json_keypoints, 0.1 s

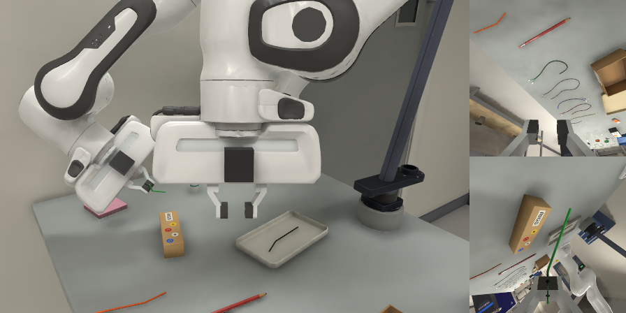R 498 -185 123, -65 47 -60, -76 -29 59, 1. L 479 160 238, 10 19 -98, -89 45 0, 22. Camera 689 528 476, -45 -81 -37, -87 48 1
{"right": {"points": [575.0, -241.8, 195.1, 505.7, -182.2, 116.6, 489.5, -188.4, 129.2]}, "left": {"points": [467.5, 136.9, 354.9, 460.8, 168.9, 237.6, 498.1, 150.1, 237.8]}}

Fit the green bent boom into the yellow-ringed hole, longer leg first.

{"right": {"points": [573.2, -239.1, 193.5, 496.8, -176.3, 124.8, 482.6, -187.3, 133.5]}, "left": {"points": [467.5, 137.1, 354.9, 460.8, 169.1, 237.6, 498.1, 150.4, 237.8]}}
